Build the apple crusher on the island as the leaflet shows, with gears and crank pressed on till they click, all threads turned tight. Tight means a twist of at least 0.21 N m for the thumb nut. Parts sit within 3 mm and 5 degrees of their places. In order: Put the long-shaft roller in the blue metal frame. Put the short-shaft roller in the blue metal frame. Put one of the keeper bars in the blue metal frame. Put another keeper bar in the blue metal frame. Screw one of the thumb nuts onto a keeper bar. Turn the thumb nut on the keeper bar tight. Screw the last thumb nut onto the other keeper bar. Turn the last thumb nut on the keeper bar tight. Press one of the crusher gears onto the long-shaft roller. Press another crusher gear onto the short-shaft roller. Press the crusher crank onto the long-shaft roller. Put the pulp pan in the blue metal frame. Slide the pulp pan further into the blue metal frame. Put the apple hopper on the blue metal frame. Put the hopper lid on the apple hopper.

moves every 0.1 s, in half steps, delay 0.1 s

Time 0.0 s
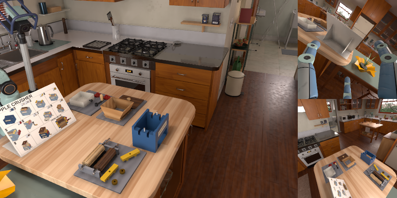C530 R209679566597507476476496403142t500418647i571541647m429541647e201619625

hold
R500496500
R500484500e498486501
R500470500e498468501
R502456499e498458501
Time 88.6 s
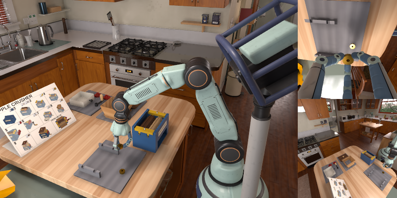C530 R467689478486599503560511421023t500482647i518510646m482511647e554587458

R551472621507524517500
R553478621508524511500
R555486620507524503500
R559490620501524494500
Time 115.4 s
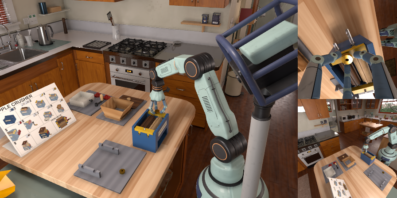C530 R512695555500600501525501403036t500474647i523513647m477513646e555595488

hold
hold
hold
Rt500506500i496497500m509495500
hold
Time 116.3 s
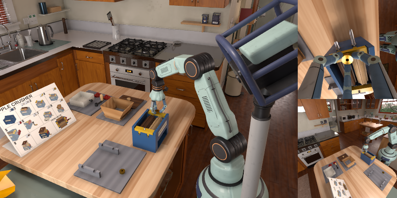C530 R512695555500600501531500405027t500478647i518510647m482511647e555594488

R500500500500548500500t500510496i493497496m510494496
R500500500500570500500t500513495i489495494m513492494
R500500500500590500500t500511496m512491494
R500500500500604500500
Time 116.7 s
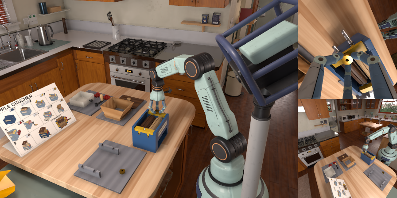C530 R513696555501600501491501400023t500480646i517509646m483511646e555595488

R500500500500606503500t500511496i487495494m513489493
R500500500500610503500t500512495i486494493m514488492
R500500500500608500500t500513494i484493492m516487491
R500500500500608500500
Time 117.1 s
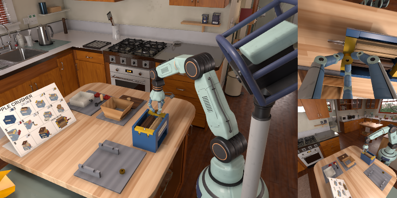C530 R513696555500600501417501444023t500481646i517509646m484511646e555595488

R500500500498608501500i484494492
R500500500498610501500
R500500500500610500500
R500500500501608502500
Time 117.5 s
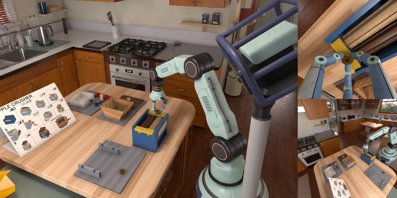C530 R512696555501600500402501522023t500481646i517509646m484511646e555595488

R501500502501608502500m515486491
R501500502498610501500
R501500502498608501500
R501500502500608500500
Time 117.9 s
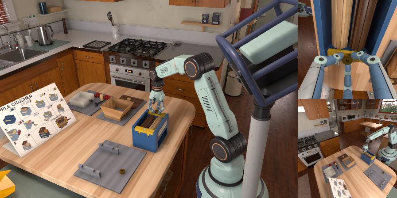C530 R512696555501600500448500585023t500481646i517509646m484511646e555595488

R501500502501610502500i483495492m515486490
R503500500501610502500
R503500500501608502500
R503500500498608501500
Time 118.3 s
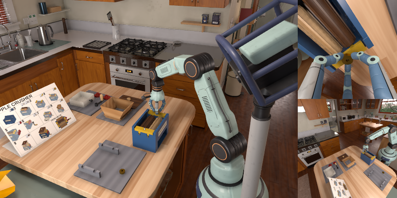C530 R512696555501600501526499597023t500481646i517509646m484511646e555595488

R503500500498608501500
R503500500500608500500
R502500499500608500500
R502500499501608502500
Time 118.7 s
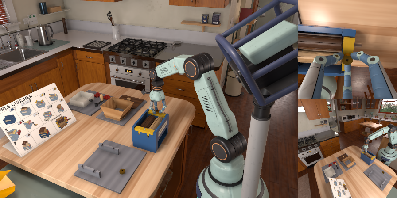C530 R512696555501600500582499557023t500481646i517509646m483511646e555595489

R502500499501608502500
R502500499500608500500
R502500499500610500500
R502500499500606500500
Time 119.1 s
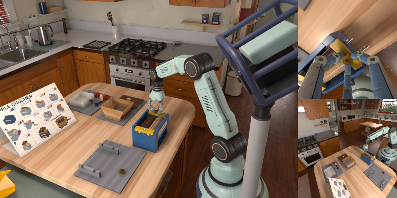C530 R512696555500600501595500469023t500481646i516509646m483510646e555595488

R500500497500584500500
R500500497500562500500
R500500497500534500500i483496492m515486491
R500500497500512500500
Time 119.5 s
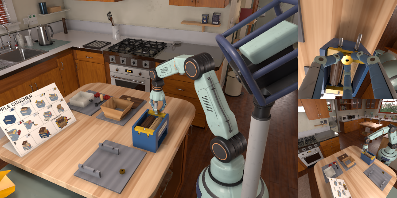C530 R513696555500600501571500429023t500480646i516509646m483510646e555595488

hold
hold
R499500498500498500500t500510496i488497495m512490494
Rt500503499i496499498m504496498
R500500497500494500500t500499500i501500500m499500500
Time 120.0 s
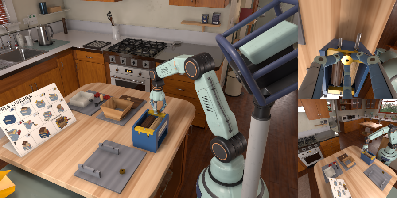C530 R513696555500600501570500428023t500480647i516510646m482510647e555595488

R499500498500486500500t500497500i503502500m497501500
R499500498500462500500t500495500i504503500m496502500
R499500498499432498500t500495499i505504500m495503499
R500500500499406498500i504502501m497502500
